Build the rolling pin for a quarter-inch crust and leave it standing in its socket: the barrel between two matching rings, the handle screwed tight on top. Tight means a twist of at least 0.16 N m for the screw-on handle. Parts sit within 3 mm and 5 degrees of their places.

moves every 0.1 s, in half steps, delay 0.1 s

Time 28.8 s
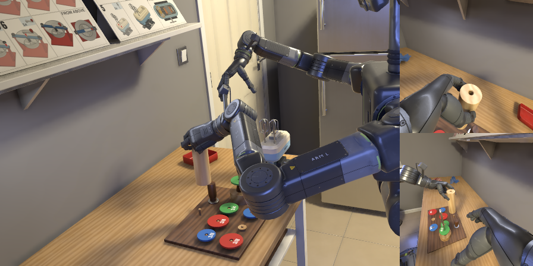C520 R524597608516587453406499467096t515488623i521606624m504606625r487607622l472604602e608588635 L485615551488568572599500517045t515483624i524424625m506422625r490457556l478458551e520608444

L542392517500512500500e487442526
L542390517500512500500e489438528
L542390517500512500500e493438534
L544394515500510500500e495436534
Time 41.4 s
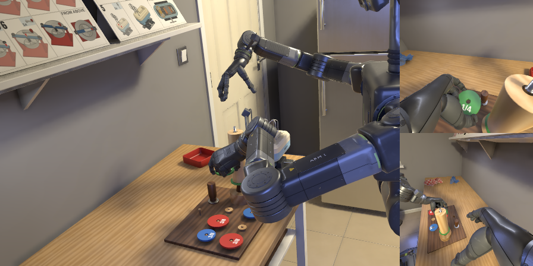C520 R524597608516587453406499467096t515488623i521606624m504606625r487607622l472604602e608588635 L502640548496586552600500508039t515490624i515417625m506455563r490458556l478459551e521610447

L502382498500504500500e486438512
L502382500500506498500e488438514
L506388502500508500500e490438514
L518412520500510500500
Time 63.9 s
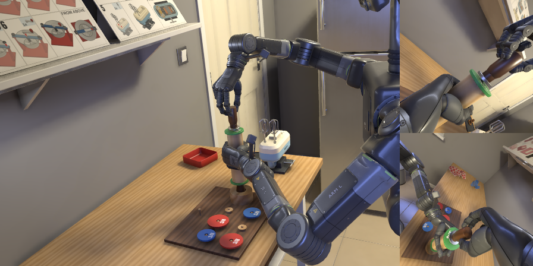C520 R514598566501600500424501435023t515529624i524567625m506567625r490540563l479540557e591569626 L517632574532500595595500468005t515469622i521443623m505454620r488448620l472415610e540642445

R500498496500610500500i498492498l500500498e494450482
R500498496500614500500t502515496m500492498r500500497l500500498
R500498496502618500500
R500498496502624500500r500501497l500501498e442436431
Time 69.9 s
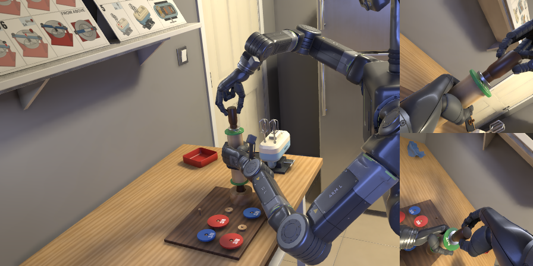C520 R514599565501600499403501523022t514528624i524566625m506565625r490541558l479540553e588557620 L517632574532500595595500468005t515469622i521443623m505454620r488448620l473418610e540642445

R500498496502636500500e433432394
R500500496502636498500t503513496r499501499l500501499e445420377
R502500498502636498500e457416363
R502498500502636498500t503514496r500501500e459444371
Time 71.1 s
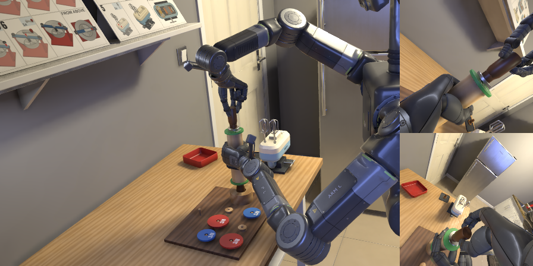C520 R513599565500600501559500581022t514528624i524566625m506565625r490543556l478542551e566540580 L516632574532500595595500468005t515469622i521443623m505454620r488448620l473418610e540642445

R502498498498492498500t500502500i500499500m500499500
R502498498498478498500t500499500i500501500m500501500
R502498498498458498500t500499500i500502500m500502500 Lm500502499
R502498498500432500500t500499500i500503500m500503500
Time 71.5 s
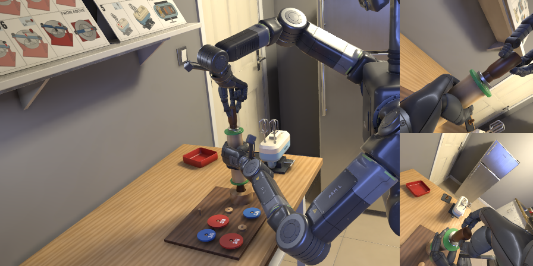C520 R513599565500600500552500586025t514526624i524567625m506566625r490543556l478542551e566540581 L517632574532500595595500468004t515468622i521443623m505455619r488448620l473418610e540642445

R502498498498402500500i500502500e539474541
R504498498498378500500
R504498498500368500500t500500499
R504498500500366500500e568500594
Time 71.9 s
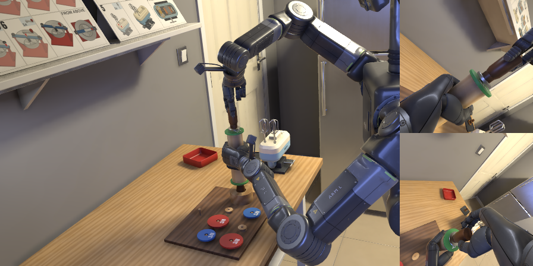C520 R513599565501600500488500599029t514524625i524569625m506568625r490543556l478542551e573536588 L517632574532500595595500468005t515469622i521443623m505455619r488448620l473418610e540642445

R502496498498366500500
R502496498498366500500
R502498498498370500500e568554604
R502500500498372500500
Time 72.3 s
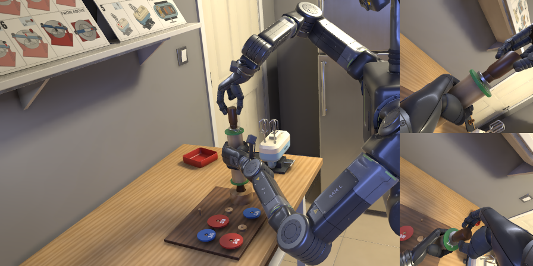C520 R514598565501600500415501553029t514524624i524569625m506568625r490543556l478542551e586539607 L517632574532500595595500468005t515468622i521443623m505455619r488448620l473418610e540642445

R502498500498382500500r500498502l500499501
R500498500498390502500t500500501m500501500r500497503e533564555
R498498498498396502500r500498506l501498505
R498498496498398500500l501499503e489588532
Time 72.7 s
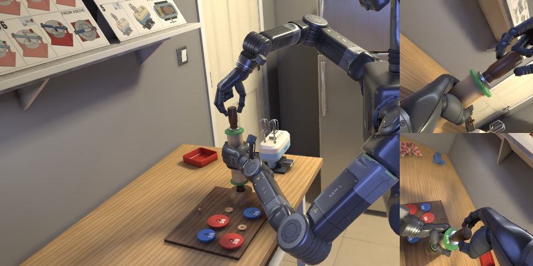C520 R514598565501600501401501487029t514525624i524569625m506569625r490541558l478541552e595550622 L517632574532500595595500468005t515468622i521443623m505455619r488448620l473418610e540642445

R498496496498396500500t501500500r500500503e461612521
R500498500498390498500r500500502l500499504e440620503
R500500500498382498500r500500502e429592478
R502502498498374498500r500500502
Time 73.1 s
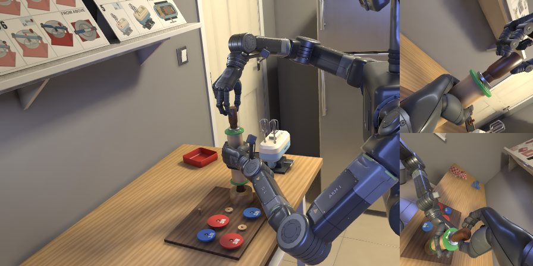C520 R514598565500600501439501421030t515524624i524569625m506569625r490540563l478539557e590569625 L517632574532500595595500468005t515468622i521443623m505455619r488448620l473418610e540642445

R500500496498372498500r500500502l501500502e415518438
R502496494498404500500r500500502
R502496494498452500500
hold
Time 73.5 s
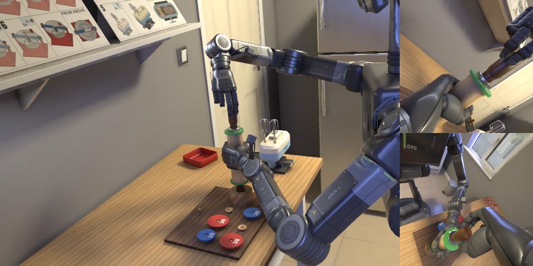C520 R513598565500600499506499400030t515524624i524569625m506569625r490540565l479539559e576576617 L516632574532500595595500468005t515468622i521443623m505455619r488448620l473418610e540643445

Lt500477492m500502499r501506497
hold
hold
R500498498502506500500t500504500i500496500m500496500 Lr500504498
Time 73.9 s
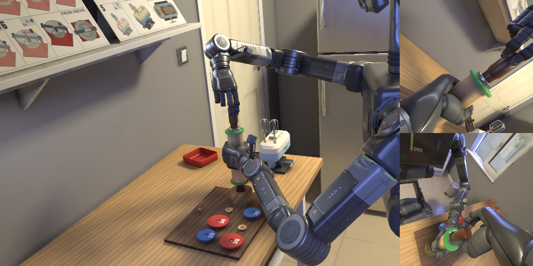C520 R514598565500600499508499400030t515524624i524569625m506569625r490540566l479539560e575576616 L517632574532500595595500468005t515469622i521443623m505455619r488449619l473418610e540643445

R502498498502516500500t500503500i500499500m500499500
R502498498502536500500t500508498i499496499m500496499r500500499l500500499
R502498498500558500500t500501500i500499500m500499500r500500501l500501500
R502498498500586500500t501506499i499496499m500496499r500500499l500500499e557488543
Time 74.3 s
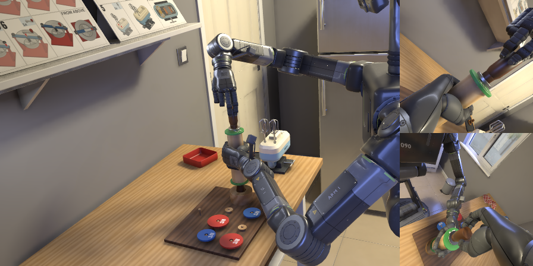C520 R514599565501600500492500400025t514527624i524567625m506567625r490540565l479539559e577576617 L517632574532500595595500468005t515469622i521443623m505455619r488449619l472418610e540643445

R502498498500606500500t502512497i499493498m500494498r500500497l500500498
R502498498500614500500t503517495i499491497m500492497r500500497l501500497e569460538
R502498496500614502500r500500497
R502498496500610502500r500500497l501501497
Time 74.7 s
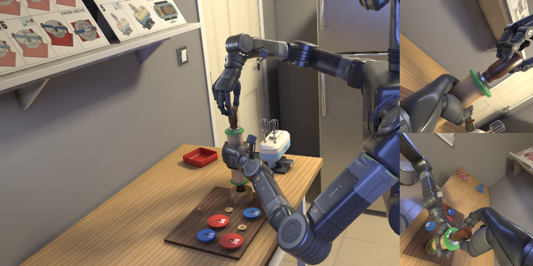C520 R514599565501600500438501421023t514528624i524566625m506566625r490540563l479539557e588572625 L517632574532500595595500468005t515469622i521443623m505455619r488449619l472418610e541642445

R500496496500606502500t503516496i498491498e514452494
R500498496500608500500r500500497l500500498
R500498496500614500500r500501497l500500498
R500498496500620500500e455442449
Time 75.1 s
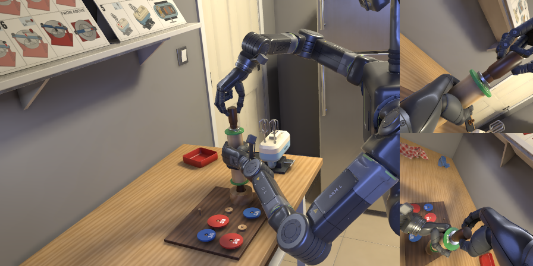C520 R514599565501600500402501481022t514528624i524566625m506566625r490540560l479540554e592563625 L517632574532500595595500468005t515469622i521443623m505455619r488449619l472418610e540642445

R500498496502624500500e442436431
R500498496502630498500t504516496r500501498l500501498e432432412
R500498498502634498500e430438400
R500498496502636498500e443422381
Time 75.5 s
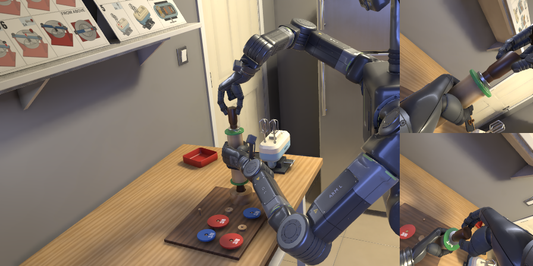C520 R514599565501600499425501566022t514528624i524566625m506566625r490541557l479540552e583551614 L517632574532500595595500468005t515469622i521443623m505455619r488449619l472418610e540642445

R502500498504636498500r499501499l500501499e455414365
R502498498504638498500e459434367
R502498498502638498500e453480393
R500498498500638500500t504515495i499493498m499495498r500501500
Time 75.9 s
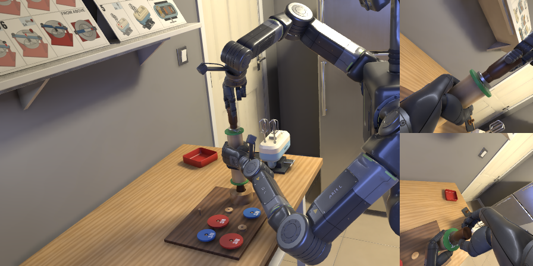C520 R514599565500600500505500600022t514528624i524565625m506565625r490542556l478542551e573537591 L517632574532500595595500468005t515468622i521442623m504455619r488449619l472418610e540642445

R502498500500606498500 Lr501503499l500501500
R502498500500556498500t504515496
R504498498t504516496
Ri499492498m500494498
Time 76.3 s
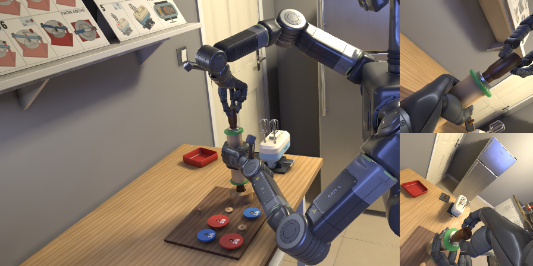C520 R513599565500600500559500581022t514528624i524566625m505565625r490543556l478542551e566540581 L516632574532500595595500468005t515468622i521442623m504455619r488448619l472419610e540642445

Rt504517495
R502498498498498498500t503512497i499494499m500496499
R502498498498492498500t501503500i500498500m500499500
R502498498498482498500t500499500i500501500m500501500
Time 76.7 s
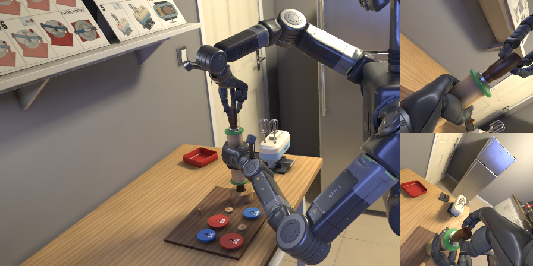C520 R514599565500600501559499581023t514528624i524566625m505565625r490543556l478542551e566541580 L517632574532500595595500468005t515468622i521442623m504455619r488448619l472419610e540642445

R502498498498462500500t500499500i500502500m500502500e514486508
R502500498498438500500t500499500i500502500m500503500
R502498498498408500500i500502500
R502498498500384500500m500501500e551476559
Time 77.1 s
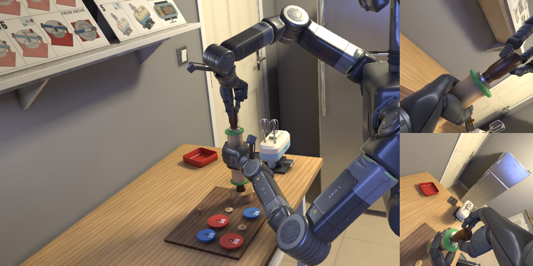C520 R513599565500600500532500595028t515525625i524568625m505568625r490543556l478542551e568538582 L517632574532500595595500468005t515469622i521443623m504455619r488448619l472419610e540642445

R502498500500370500500
R504498500500366500500t500500499e566496592
R504498498498366500500
R502498498498366500500e571534606
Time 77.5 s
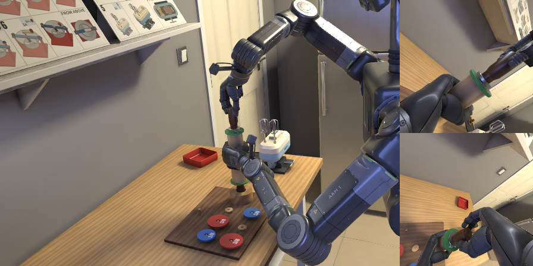C520 R514599565501600500450500587029t515524624i524569625m505568625r490543556l478542551e579536596 L517632574532500595595500468005t515469622i521443623m504455619r488448619l472419610e540642445

R502498498498368500500
R502496498498370502500r500499501l500499501e566562594
R502498500498380502500r500499502l500499503
R500498500498390502500t500500501m501501500r500498506
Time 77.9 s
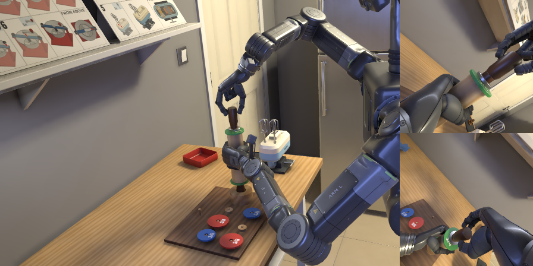C520 R514599565501600500402501518029t515524624i524569625m505568625r490542557l478541551e592544615 L517632574532500595595500468005t515468622i521443623m504455619r488448619l472419610e540642445

R498498498498396500500l501498504
R498498498498398500500l501499505e491586534
R498498498498398500500i500501500r500500502l500500503e469604523
R498500500498392498500r500500502l500500503e444616505
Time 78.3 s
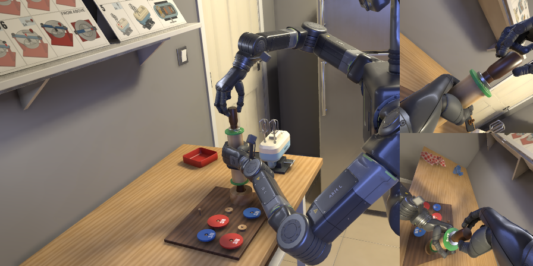C520 R514598565500600501409501458029t515524625i524569625m506569625r490541562l478539556e595557625 L517632574532500595595500468005t515468622i521443623m504455619r488448619l472419610e540642445

R500500500498384498500r500500502e430598482
R500500498498374498500r500500502l501499502
R500500496498370500500r500500502
R500498494498396500500e431502446 Le500500502
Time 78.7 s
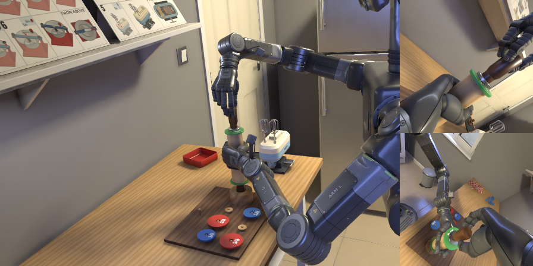C520 R514599566501600500472500404030t515524625i524570625m506569625r490541565l479539559e583575623 L517632574532500595595500468005t515469622i521443623m504455619r488448619l472419610e540642445

R502498494498442500500
hold
hold
hold
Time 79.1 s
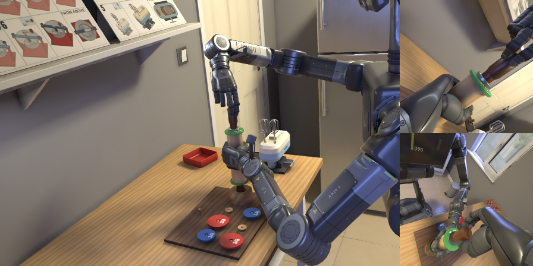C520 R514599565500600499508499400030t515524625i524570625m506569625r490541566l479539559e575576616 L517632574532500595595500468005t515468622i521443623m504455619r488448619l472419610e540642445

hold
R500498496502508500500t500504500i500497500m500498500
R502498496502516500500t500505500i500495500m500496500
R502498496502536500500m500496500
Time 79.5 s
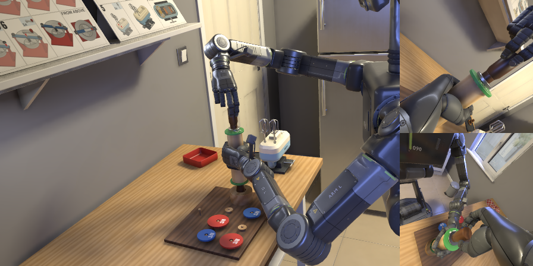C520 R514599565501600499507499400029t515525625i524569625m506569625r490541566l479539559e575576616 L517632574532500595595500468005t515469622i521443623m504455619r488448619l472419610e540642445

R502498498500558500500t501505499i499499500m500499500
R502498498500586500500t502512497i499497499m500497499r500500498l500501498e559486543
R502498498500606500500t503515495i499495498m500496498r500500497l501500497
R502496498500614502500t502512497e569462538
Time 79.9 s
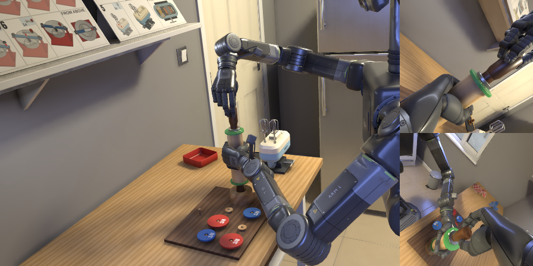C520 R514599565501600500471501404024t514528625i524567626m506567625r490541565l479539559e582575621 L517632574532500595595500468005t515469622i521443623m504455619r488448619l472419610e540642445

R502496496500612502500t503512497i499493498m499495498r500500497l501500497
R502496496500610502500t503514496i498492498m499494498r500500497
R500496494500608500500t503515496l500500498e514450494
R500496496500610500500t503516495i498490497m500492497r500500497l500500498
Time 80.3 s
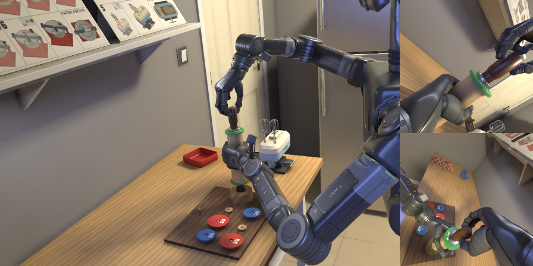C520 R514599565501600500410501456022t514529624i524567625m506566625r490540561l479539555e592568626 L517632574532500595595500468005t515468622i521443623m504455619r488448619l472419610e540642445

R500496496500612500500l500500498
R500496496500618500500
R500496496502626500500m500493498r500501498l500501498e442434431
R500496496502632500500e432430412
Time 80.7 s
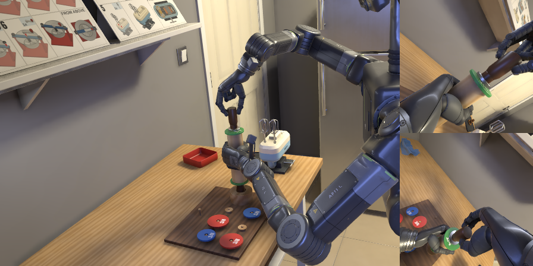C520 R514599565501600499404501529022t514529624i524567625m506566624r490540558l479539553e589558621 L517632574532500595595500468005t515468622i521443623m504455619r488448619l472419610e540642445

R500496496504636498500e430432398
R500498496502636498500i499491498r499501499l500501499e443420381
R502498498502636498500e455414365
R502496500502638498500e461432367
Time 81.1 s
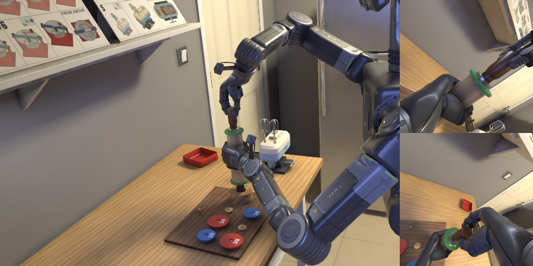C520 R514599565500600499461501592022t514529624i524566625m506566625r490542557l478541551e577545604 L516632574532500595595500468005t515468622i521442623m504455619r488448619l472419610e540642445

R502496500502638498500t504517496r500502499l500501500
R500496498502636498500e448516421
R502496498502606498500
R502496498500558498500t505516495i499493498m500495498
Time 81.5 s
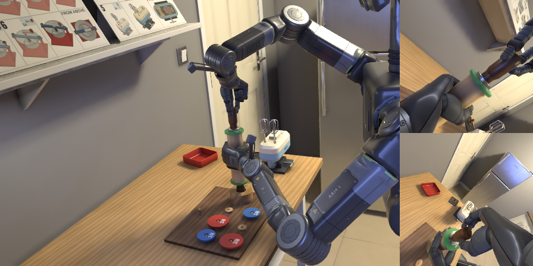C520 R513599565500600500546500589022t514528624i524566625m506565625r490543556l478542551e569538583 L516632574532500595595500468005t515468622i521442623m504455619r488448619l472419610e540642445

Rt504514496i499494498m500496498
Rt504512497
Rt504511498m500497499 Lt501477493i499511497m500503498r500502499
Rt504512497m500496499
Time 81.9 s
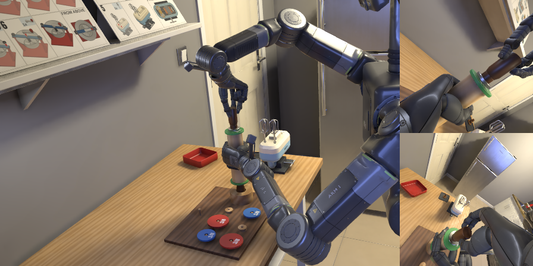C520 R514599565500600500559500580023t514528624i524566625m506566625r490543556l478542551e566540580 L517632574532500595595500468005t515468622i521442623m504455619r488448619l472419610e540642445

R502496498500498500500t503509498i499495499m500497499
R502498498500492500500t501503500i500499500m500499500
R504498500500482500500t500499500i500501500m500501500
R502498500500464500500t500499500i500501500m500502500
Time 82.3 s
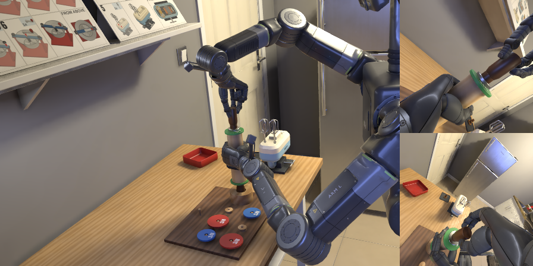C520 R514599565500600500557500582024t514527625i524567625m506566625r490543556l478542551e566540580 L517632574532500595595500468006t515469622i521442624m504455619r488448619l472419610e540642445

R502498500500440500500t500499500i500502500m500503500
R502498500500408500500t500499500i500503500e537476537
R502498500500382500500i500501500
R504498498500368500500t500499499m500499500e562482578
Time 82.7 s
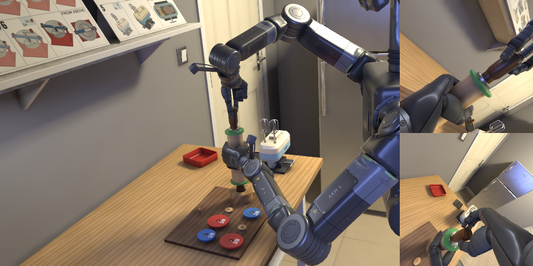C520 R513599565500600500514500599029t514525625i524569625m506569625r490543556l478542551e570537585 L517632574532500595595500468006t515469622i521442624m504455619r488448619l472419610e540642445

R504498498498366500500
R502496500498366500500e572514602
R502498500498366500500t500499500r500499502l500499501 Lt501476492i499512496m501503499r500502500
R502498498500366502500m500501500r500500503l500500503e572550604
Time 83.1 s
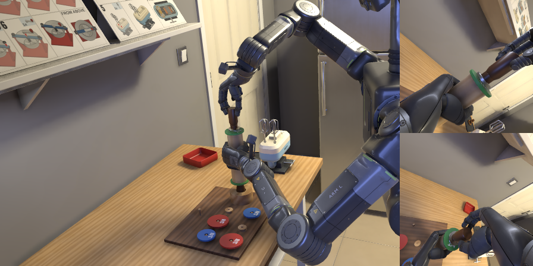C520 R514599565501600500432501574029t514524624i524569625m506568625r490543556l478542551e582537601 L517632574532500595595500468006t515469622i521442624m504455619r488448619l472419610e540642445

R502498498498372502500r500498505l501498505
R500498500498382502500r500499504l500499503
R500498500498390500500t501501500i499500500r500498506l501497504e535564559
R500498498498394500500
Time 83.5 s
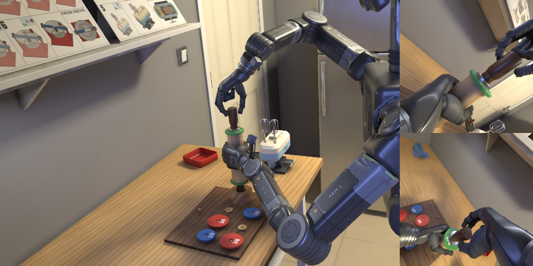C520 R514599565501600500400501500030t514524624i524569625m506569625r490542561l478540555e594547619 L517632574532500595595500468005t515469622i520443623m505455619r488447620l472419610e540642445

R498496496498398500500r500499503l501499503e493584534
R498498498498398500500r500500502e467608523 Lr500504499
R498500500498392500500e444616505
R500500500498384500500r500500501l500501501e428602482
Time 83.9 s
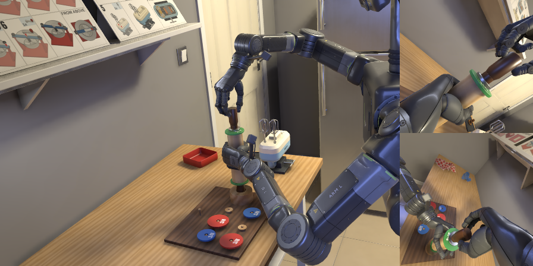C520 R514598565500600501423501437029t515524624i523569625m506569625r490541565l479539559e593562626 L517632574532500595595500468005t515469622i520443623m505455619r488448620l472419610e540642445

R500500498498376498500
R502500496498370498500e413530440
R502498494498396500500e431496444
R502498494500442500500
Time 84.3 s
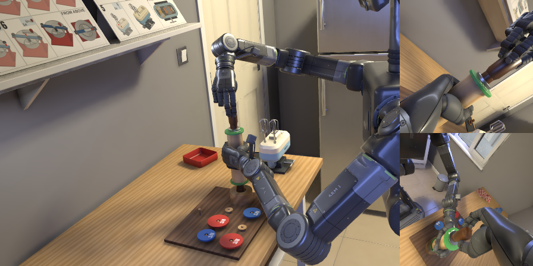C520 R514599565501600500493500400029t515524624i523569625m506569625r490540566l478539559e579577620 L516632574532500595595500468005t515469622i520443623m505455619r487448620l472419610e540642445

hold
hold
Lm500502499r501505498
hold
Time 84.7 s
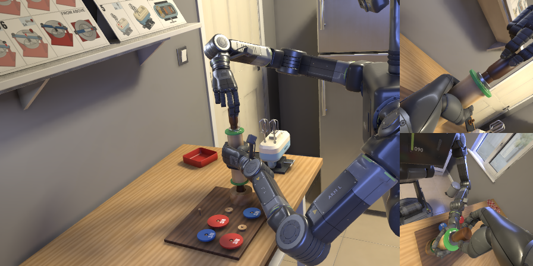C520 R514599565500600500508500400029t515524624i523569625m506569625r490540566l478539559e575575616 L517632574532500595595500468005t515469622i520443623m505455619r487448620l472419610e540642445

R500498498500500500500
R500498498500502500500t500503500i500498500m500498500
R502498498500506500500t500502500i500499500m500499500
R502498498500516500500t500507498i500497499m500497499r500500499l501500499
R502498498500536500500t500499500i500496500m500497500r500499500l501500500
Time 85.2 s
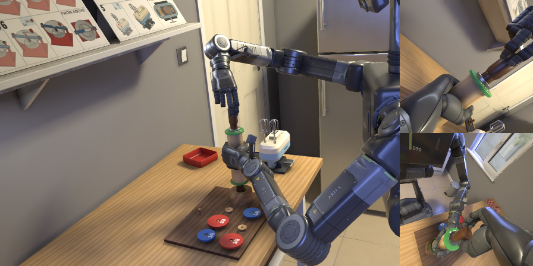C520 R514599565501600500507500400027t515526624i523568625m506568625r490540566l478539559e575575616 L517632574532500595595500468005t515469622i520443623m505455619r488448620l472419610e540642445

R502498498500558500500t500506499i500497500r500500499
R504498498502586502500t502512498i499495499m500495499r500500497l500500498e561490545
R502498498502606502500t502518495i499494498m500494497
R502498498500614502500m500493497r500500497e567458536
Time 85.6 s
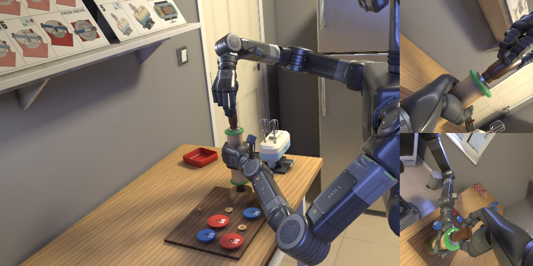C520 R514599565500600501463501407023t514528624i524566625m506567625r490540564l479539558e582575622 L517632574532500595595500468005t515469622i520443623m505455619r488448620l472419610e540642445

R502498496498612500500t503517496i499491498m500491497r500500497l501501498
R502498496500610500500t503516496l501501498
R500498496500608500500r500500497l501501498
R500498496500608500500r500500497l500500498e494450482
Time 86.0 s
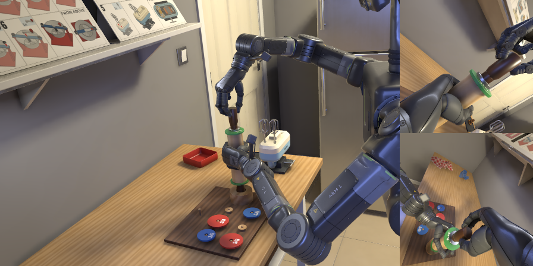C520 R514599565501600500410501456022t515529624i524566625m506567625r490540561l479540555e592567626 L517632574532500595595500468005t515469622i520443623m505455619r488448620l472419610e540642445

R500498498500614500500t502514496i499492498l500500498
R500498498500620500500i499493498m500492497r500501497l500500498
R500498496500624500500t502513496l500501498e442440433
R500498496502630500500m499493497e434432414
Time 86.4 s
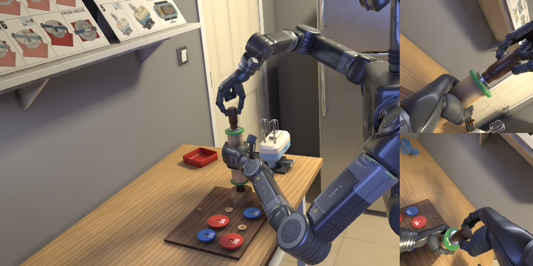C520 R514599565501600499404501529022t515529624i524566625m507567625r490541558l479541553e589558621 L517632574532500595595500468005t515469622i520443623m505455619r488448620l472419610e540642445

R500498496502634500500t502512497r499501499l500501499e430434398
R500500496502636500500t502513496r499501499l500501499e443420381
R500500498502636500500t503516496i498493498m500492498e457414367
R502498500502638500500m500492498r500502499e461432369
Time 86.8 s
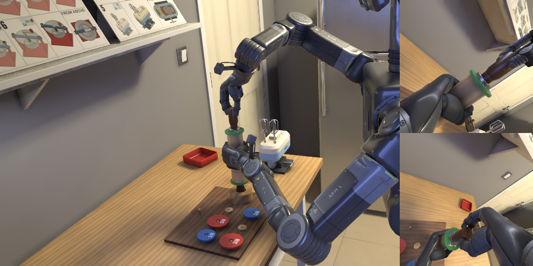C520 R514599565500600499461501592022t515528624i524565625m506566625r490542556l478542551e577545604 L517632574532500595595500468005t515469622i520443623m505455619r488448620l472419610e540642445

R502498500502636500500t503517495i498492498
R500498500502636500500m500493497e448518425
R500498500500602500500t502516495i499493498
R502498500500554500500
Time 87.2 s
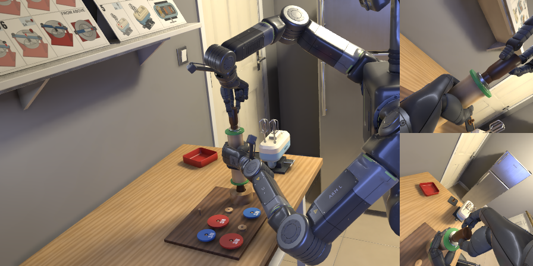C520 R514599565500600500539500592022t516528624i524565625m506565625r490543556l478542551e568538583 L517632574532500595595501468005t515469622i520443623m505455619r488448620l472419610e540642445

Rt502515496m500494497
Rm500494498
R502498498500500500500t502516496m500493498
Rt502517495
